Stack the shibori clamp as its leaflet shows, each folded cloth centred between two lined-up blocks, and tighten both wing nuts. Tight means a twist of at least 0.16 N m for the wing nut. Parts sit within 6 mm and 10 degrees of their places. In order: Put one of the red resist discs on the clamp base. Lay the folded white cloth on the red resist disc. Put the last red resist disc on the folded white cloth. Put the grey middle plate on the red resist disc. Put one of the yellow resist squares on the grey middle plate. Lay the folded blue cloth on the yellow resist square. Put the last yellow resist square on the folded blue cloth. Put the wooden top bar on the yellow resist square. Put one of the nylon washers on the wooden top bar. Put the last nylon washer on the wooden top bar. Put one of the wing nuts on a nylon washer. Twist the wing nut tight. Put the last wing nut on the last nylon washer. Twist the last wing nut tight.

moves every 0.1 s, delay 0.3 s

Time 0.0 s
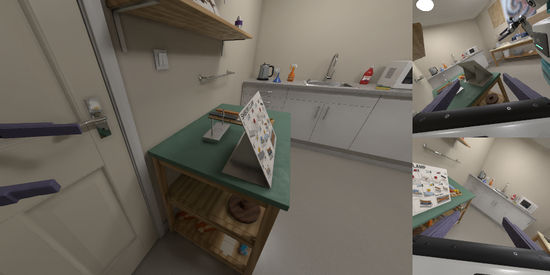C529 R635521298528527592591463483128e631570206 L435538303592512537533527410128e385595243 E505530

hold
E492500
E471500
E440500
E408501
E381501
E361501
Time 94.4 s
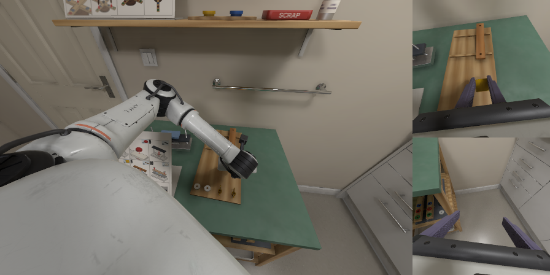C542 R621648231538571560585500447128e538603143 L526626351504580560600500494034e460541342 E542542

L463478535500488500500
L461480535500487500500
L460482534501487501500e470491496
L458485532501488501500e472492495
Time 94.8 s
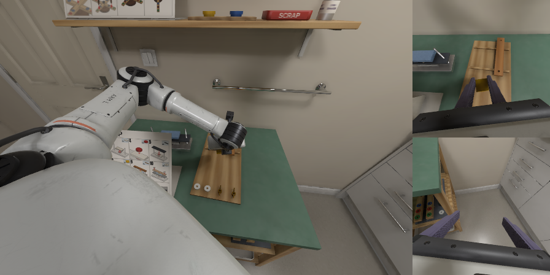C542 R621649231538571560585500447128e538603143 L511615367493580559599500513034e445535343 E542542

Re500499500 L456487530500488500500
L453491529500488500500
L452494527500488500500
L452495525501488500500e473499490
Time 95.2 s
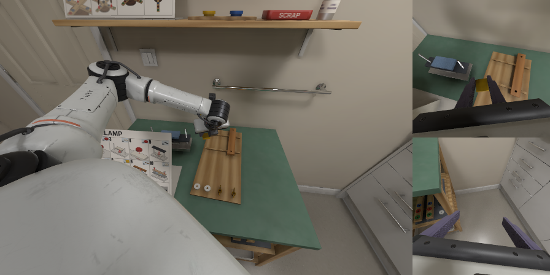C542 R621649231538571560585500447128e538603143 L493608381481580557595500531034e431534340 E542542

L450499523501488501500e476498490
L449504520500488501500
L449509517500489500500
L454515514500490500500
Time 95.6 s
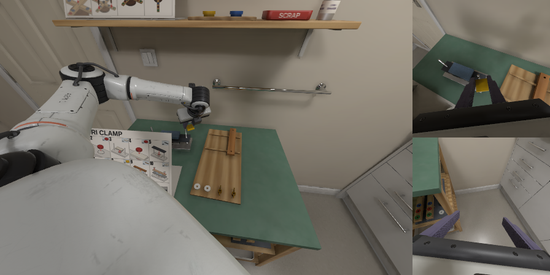C542 R621648231538571560585500447128e538603143 L472605393472580553588499548034e419533336 E542542

L461519510500491501500
L475519505501494501500
L488517502501497500500
L495510500
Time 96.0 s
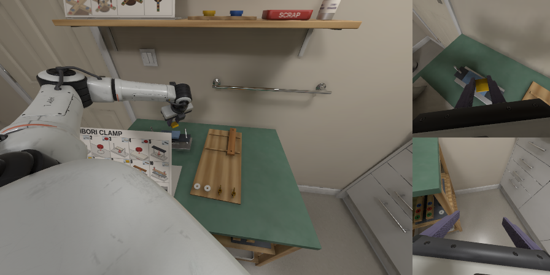C542 R621648231538571560585500447128e538603143 L451610400463580547579500562034e412536332 E542542

L499503500
hold
hold
hold
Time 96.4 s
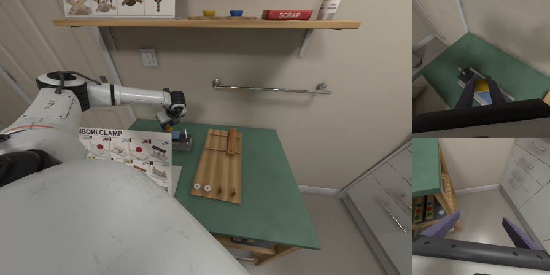C542 R621648231538571560585500447128e538603143 L445616401461580546576500565034e411537332 E542542

L500507499
L500514499500499500500
L500515500
L500512500
L500509500
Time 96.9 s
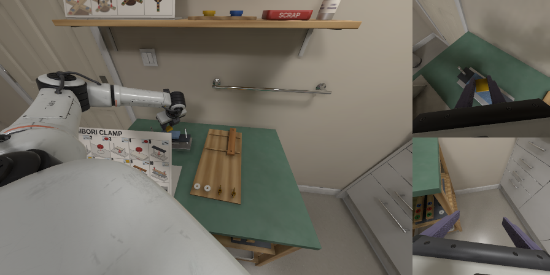C542 R621648231538571560585500447128e538603143 L445618401461580546576500565034e412538333 E542542

L500506500
L500503500
hold
hold
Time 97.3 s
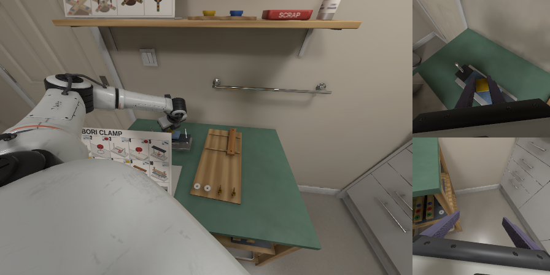C542 R621648231538571560585500447128e538603143 L445622401460580545575500566034e414539333 E542542

L500500499500500500515
hold
L500500500
hold
hold
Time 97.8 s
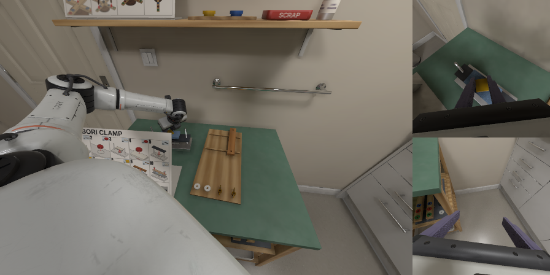C542 R621648231538571560585500447128e538603143 L445623401461580545575500566038e414539333 E542542

hold
L504491503500501500500
L511482506500502500508
L523479512501506501500
L535481518502510502500e521492509
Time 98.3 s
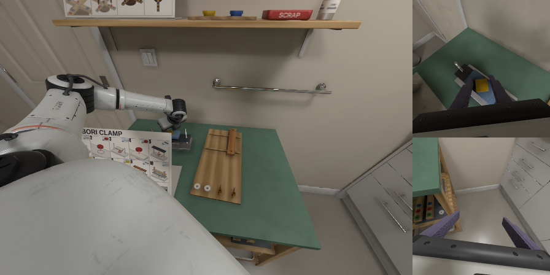C542 R621648231538571560585500447128e538603143 L445623401460580545575500566049e414538333 E542542

L545487520502513502500e526494512
L551492519503515501500e530496512
L553497515503515501500
L554499513503515501500
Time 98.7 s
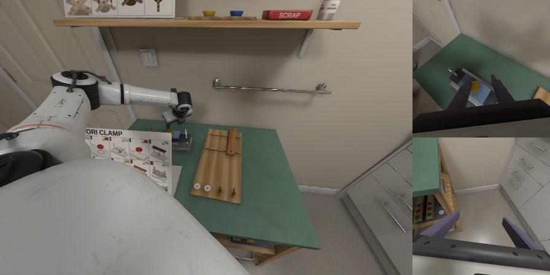C542 R621648231538571560585500447128e538603143 L457614407465578551582500557057e422536337 E542542

L555504509503516501500
L556506506503516501500
L556508502503515500500
L555510499503515500500
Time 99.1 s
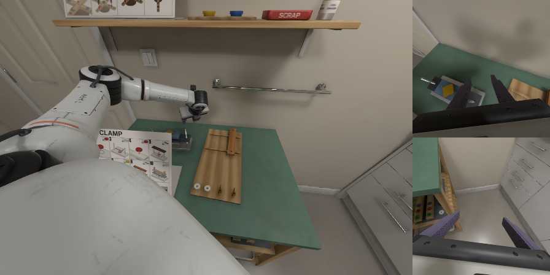C542 R621648231538571560585500447128e538603143 L481613413476576561593500537057e436536341 E542542

L554512495504516500500e528506502
L554513492504516500500e527505500
L553515489503515500500e528507499
L551518486503515499500
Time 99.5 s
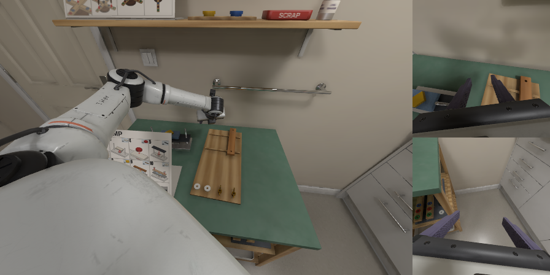C542 R621648231538571560585500447128e538603143 L505617414490573568599500514057e449539343 E542542

L546520484503514499500
L540518484503513499500
L528517487502509500500
L516514492
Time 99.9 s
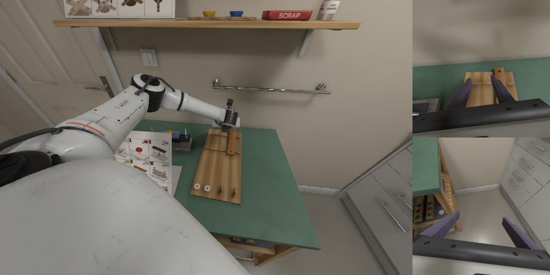C542 R621648231538571560585500447128e538603143 L528625408506569572600500491057e461544342 E542542

L507508496500501499500
hold
hold
hold
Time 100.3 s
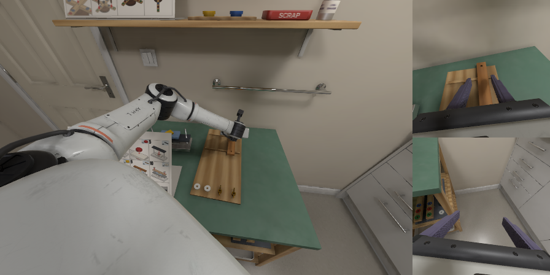C542 R621648231538571560585500447128e538603143 L539632404514567573598501481057e466548341 E542542

hold
L499507501500500500496
L499515501
L500519500
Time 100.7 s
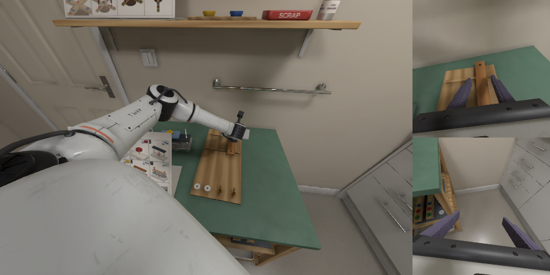C542 R621648231538571560585500447128e538603143 L539632403515567572598500480057e466548341 E542542

L500518500
L500514500
L499509500
L500504500
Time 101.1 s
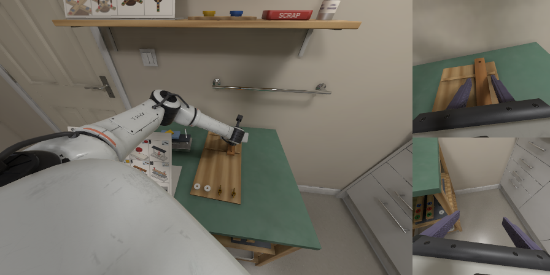C542 R621648231538571560585500447128e538603143 L539639404514567572598500481053e468553340 E542542

hold
hold
L500500500500500500476
hold
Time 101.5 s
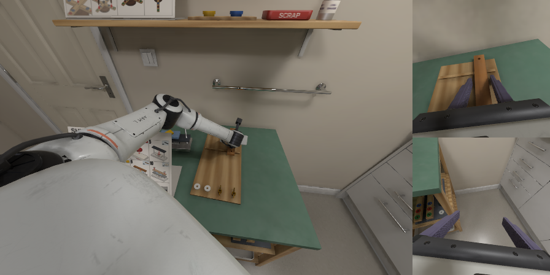C542 R621648231538571560585500447128e538603143 L539641404515567572598500480053e469554339 E542542

hold
hold
hold
hold
L497488500500499500500e498489503
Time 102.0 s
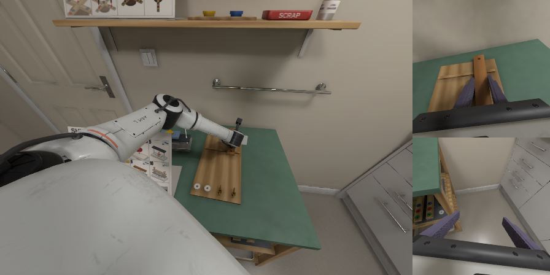C542 R621648231538571560585500447128e538603143 L539641404515567572598500480039e469554339 E542542

L494476501500496500500
L489469502500490500500
L484470501500485500500
L478473502500483501500
L474475502500482501500
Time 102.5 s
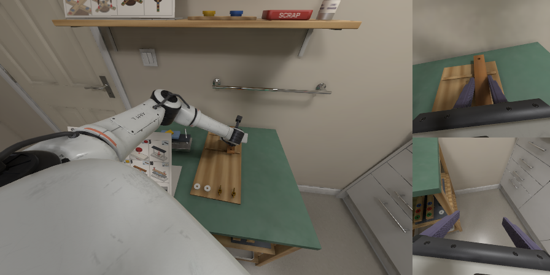C542 R621648231538571560585500447128e538603143 L537635404511567573599500485039e467549340 E542542

L471478502500481500500
L470480501500481500500
L468483500500482500500
L468484499500482500500
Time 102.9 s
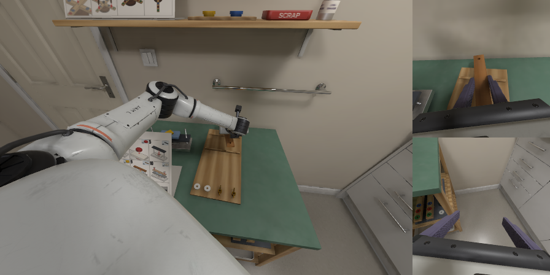C542 R621648231538571560585500447128e538603143 L527623405492567573599500511039e466544341 E542542

L466486498500481501500
L466487498500481501500e498494501
Re500500500 L466488498500482500500e496493501
L466490497500482500500
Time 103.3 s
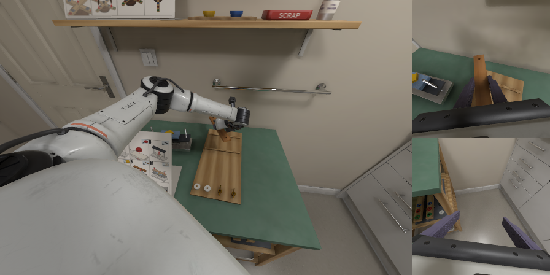C542 R621648231538571560585500447128e538603143 L513616404472568568593500538039e464542342 E542542

L465491496500482500500
L465492495500482501500
L465492494500481501500
L465493493500481500500
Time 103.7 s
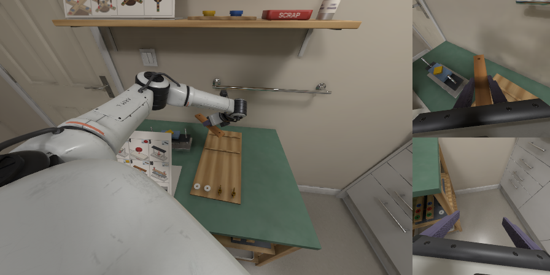C542 R621649231538571560585500447128e538603143 L498611403454568558578500562039e461540342 E542542

L465494493500482500500
L465495492500482501500
L466496491500482501500
L465497491500482500500
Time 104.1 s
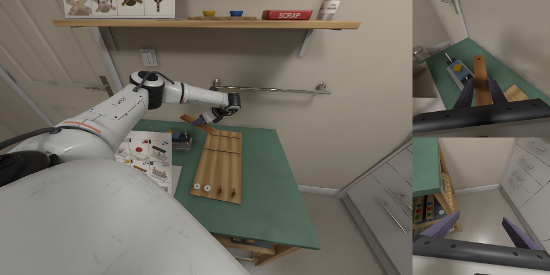C542 R621648231538571560585500447128e538603143 L482608400440568543558500582039e456539343 E542542

L465498490501482500500
L466499489500482500500
L468501488500483501500
L471504489500485501500
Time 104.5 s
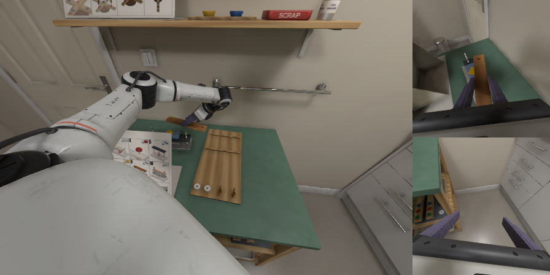C542 R621648231538571560585500447128e538603143 L467606397431568525533500594039e450540343 E542542

L478506491500490500500
L487507494500495500500
L494505497
L498502499
